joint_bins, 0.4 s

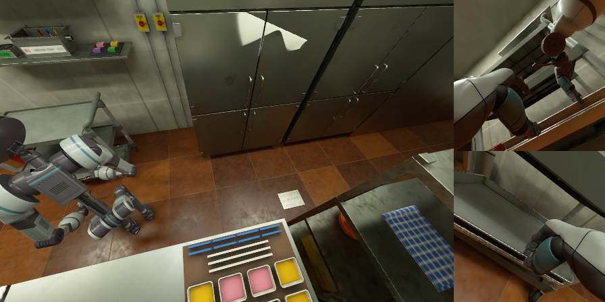R joints 39 12 -39 84 -33 -67 82, 624 -89 292, 10 -6 -99, 85 -51 12, 1, tips 22 48 152, 32 69 155, 7 70 154. L joints 27 22 -31 63 8 61 8, 539 137 336, 80 -48 -36, -30 19 -93, 78, tips 21 -8 153, 30 -107 155, 6 -107 155. Torso joints 285. Base. Camera -967 -347 1941, 35 -45 -82, -77 -64 3

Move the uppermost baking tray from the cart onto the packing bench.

121 129 132 157 149 106 106 0 128 128 128 128 128 128 128 128 128 128 128 128 128 128 128 128 168 128 128 128 128 128 128 128 128 128 128 128 128 128
